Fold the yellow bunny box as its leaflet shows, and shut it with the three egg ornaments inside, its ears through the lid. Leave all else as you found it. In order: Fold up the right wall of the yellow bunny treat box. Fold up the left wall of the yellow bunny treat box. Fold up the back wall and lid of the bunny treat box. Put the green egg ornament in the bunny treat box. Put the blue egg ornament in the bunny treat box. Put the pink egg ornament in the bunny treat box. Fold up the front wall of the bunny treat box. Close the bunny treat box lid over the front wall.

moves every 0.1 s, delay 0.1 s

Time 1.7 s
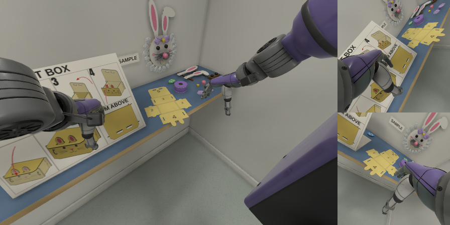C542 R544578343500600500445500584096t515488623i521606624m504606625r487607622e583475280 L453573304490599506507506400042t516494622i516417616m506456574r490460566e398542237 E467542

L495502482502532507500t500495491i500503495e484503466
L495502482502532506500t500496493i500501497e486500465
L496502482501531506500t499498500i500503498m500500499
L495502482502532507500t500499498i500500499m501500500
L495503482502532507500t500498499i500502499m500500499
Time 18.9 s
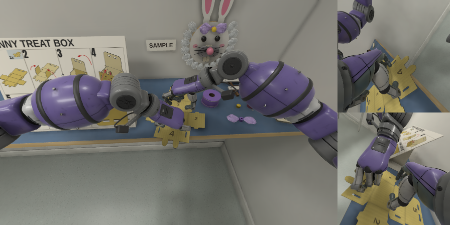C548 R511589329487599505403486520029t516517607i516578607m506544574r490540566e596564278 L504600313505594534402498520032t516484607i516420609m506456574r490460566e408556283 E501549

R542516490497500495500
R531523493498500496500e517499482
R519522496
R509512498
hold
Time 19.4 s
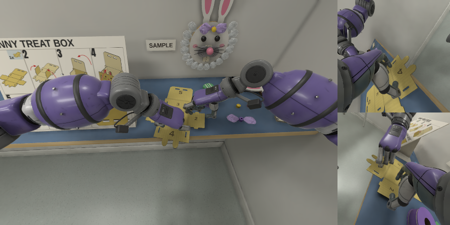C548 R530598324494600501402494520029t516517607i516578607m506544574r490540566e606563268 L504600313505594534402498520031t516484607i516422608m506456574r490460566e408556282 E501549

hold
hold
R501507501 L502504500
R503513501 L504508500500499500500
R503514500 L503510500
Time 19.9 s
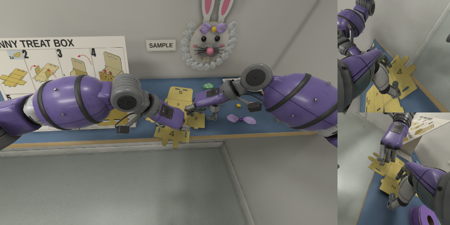C548 R531601324495600501402494520029t516517607i516578607m506544574r490540566e606564267 L505601313505594534402498520031t516484607i516422608m506456575r490460566e409557283 E501549

R501511500500499499500 L501510500
R500508500 L500508500
R500506500500500500500 L499506500
R500504500 L499505500
R500502500
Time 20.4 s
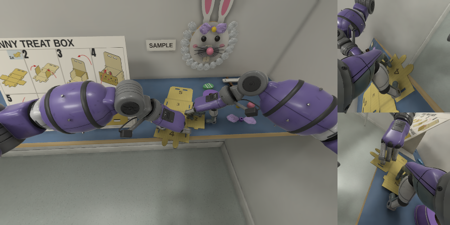C548 R531605324495600501402495519029t516517607i516578607m506544574r490540566e606565267 L505604313505594534402499519031t516484607i516422607m506456574r490460566e409559282 E501549

hold
Li500500501
Rt501499500
R499501500
R497502501 L499505500t501499500
R495502501i500500501
R494502501
R493502501
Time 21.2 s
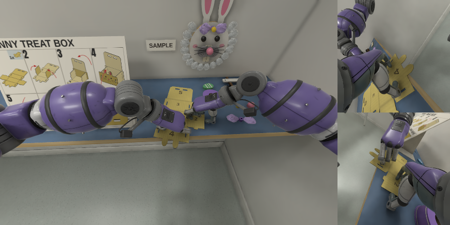C548 R530605325495600501402495519029t516516607i516578607m506544574r490540566e605565267 L505604314506594534402499519030t516484607i516422607m506456575r490460566e409559282 E501549

R494501501t500499500 Li500500502
R495500501
R496499501
R497497500t500501500i500500499
R498495500 Lt500501500
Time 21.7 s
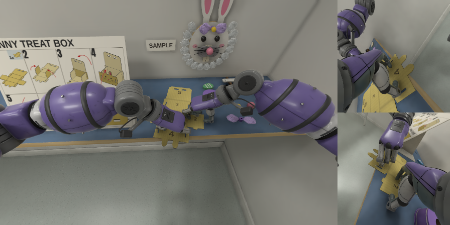C548 R528604325495600501402495519031t516515607i516578608m506544574r490540566e604566269 L505604313506594534402499519029t516483607i516423607m506456575r490460566e409559282 E501549

R498492500
R497490501t501502499
R495488501 Li500498503
R492487501t501502499 Li499497503
R489486501
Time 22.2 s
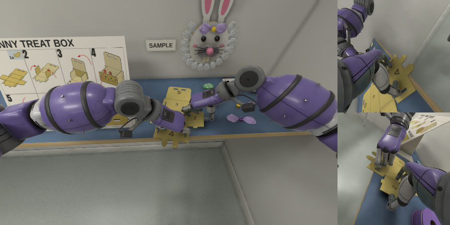C548 R527600325495600501402495519031t516515607i516578607m506544574r490540566e603564270 L505604313506594534402499519029t516484607i516424607m506456575r490460566e409559282 E501549

R487485502t500502499 Lt499501500
R485486503 Li499495503
R483488503t501502499
R481492503500500502500t501502499 Li499494503
R479494504501500504500 Li499493503
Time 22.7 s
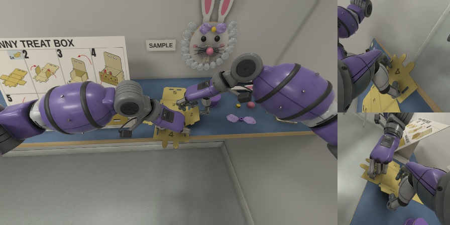C548 R522593326495600501402495519029t515516607i516578607m506544574r490540566e600563274 L505604313506594534402499519029t516485607i516425607m506456574r490460566e409559282 E501549

R478497504502500505500e491502507 Lt500499500
R477501504502500505500 Li499493503
R477506505501500505500 Li499493503
R478513507501500505500t502499500 Li499493503
R482521508502500505500t500497501 Li499493503
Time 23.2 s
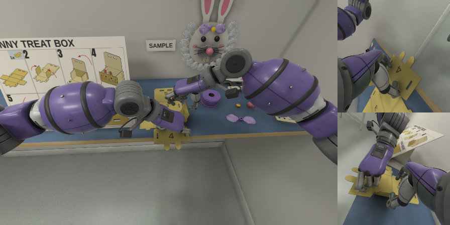C548 R511589329488599504403487519026t517519605i516578607m506544574r490540566e595563279 L505604314506594534402499519029t515484607i516423607m506456574r490460566e409559283 E501549

R486528508502500505500t497495502
R490518506502500505500t498497501 Li499493503
R492515502501500504500t499499500 Lr500499501
R493517501
R494520501 Li499496503
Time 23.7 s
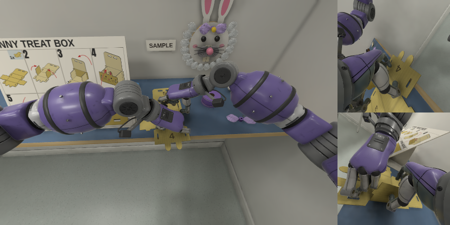C548 R505596332481598508404480519032t516513608i516578607m506544574r490541564e591569279 L504604314506594534402499519030t515484607i516421608m506456574r490461564e408559282 E501549

R494521500t500503499r500499502
R495522499t500505499 Lr500497504
R496522499t501506498r500499503 Li500498502
Rt501507498m500498501 Lr500496505
Rt501508498m500498501r500499504
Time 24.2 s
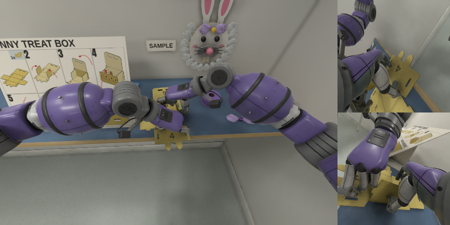C548 R504598333483598509404481518035t515511608i516578607m506546573r490541563e590569279 L504604314507594534402500518031t516484607i515420608m506456575r490462563e408559282 E501549

Rt501509497m500497501 Li500499501r500496505
R496520498498500503500r501498505 Li500500501r500496505
R496515497498496502500t502510497 Lr500497505
R497510495497492501500t501510497m499496501r501498506 L503506501500501503500i500501501r500497505
R497504494497489500500t501510496m499496502 L503506501504501502500r500496505
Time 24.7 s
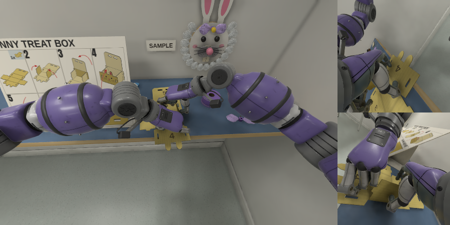C548 R504597333484598509403482516034t516513608i516578607m506546572r490540563e590569280 L504604314507594535402501518031t516484607i515420608m506456574r491461564e407559282 E501549

R498498492497488500500t500510495m499495502r501499507 L503506501509501501500i500502501r499496505
R499494492497488499500m500495502 L502506501512501501500r499496505
R500490493498488498500m500495501r500501506 L500506501513500500500i500503501r499497504e497505495
R501488494499488498500r500500505 L499505501514500500500t501501500r499498503
R501487496499490499500t501501498m500497501r500501500 L499505501512500500500i500502501r500500501
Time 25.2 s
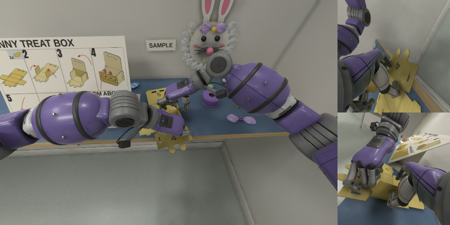C548 R505594329486599502401487496023t516521605i516578607m506542576r491539570e587566283 L505604313510586550402500519030t515483607i516421608m506456574r490457569e405561278 E501549

R501491499499494499500m500502499r500501496 L499505501507500500500r500502498
R500497500t500495502m501503499 Lr500502497
Rt499493503m501503499r499501497 Lr500502497
Rm500502499 Lr500502498
Rr500500499 Lt501501500
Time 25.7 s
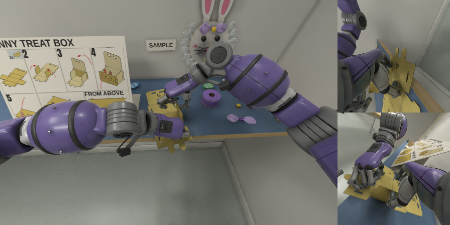C548 R505591328488599500402488486026t516519606i516578607m506542575r490540567e585563285 L505604314511580559402499520030t516484607i516422608m506456575r490459568e404563276 E501549

hold
R500501501
hold
R500501501
Li501501500
